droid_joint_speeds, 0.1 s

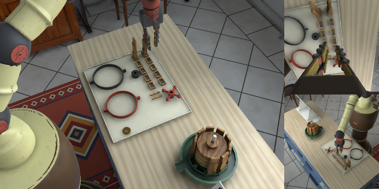R joints -11 43 19 66 -1 53 -56, 739 124 207, -1 -1 -100, 92 -38 0, 22. Torso joints 382. Base. Camera 127 -645 1163, 34 48 -81, 78 -62 -5

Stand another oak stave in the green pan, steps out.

[-0.28, 0.40, -0.19, -0.47, -0.01, 0.25, -0.01, 0.83, 0.000, 0.000, 0.000, 0.00]
